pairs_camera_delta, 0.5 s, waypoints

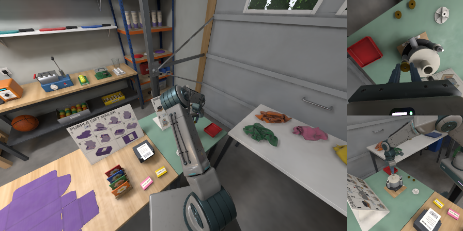R 166 49 926, 0 73 68, -96 19 -20, 24. Base. Camera 821, 0 -73 -68

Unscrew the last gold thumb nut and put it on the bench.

position x=+0 y=+0 z=+0 rotation rx=+0.0 ry=-21.3 rz=-19.6 grip=-24 | base forward=+0 left=+0 turn_left=+0.0
